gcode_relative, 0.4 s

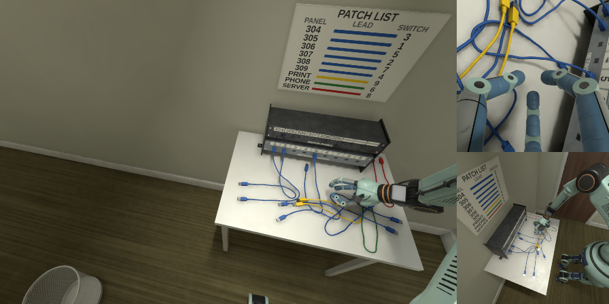R 483 -100 72, 34 62 -71, 93 -9 36, 25, tips 0 -20 147, 18 10 147, -18 10 147. Base. Camera 47 226 758, 61 13 -78, 21 -98 0

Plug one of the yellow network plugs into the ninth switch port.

G91 G1 X-9.8 Y26.3 Z2.3 A-0.2 B0.2 C26.1 S25.1
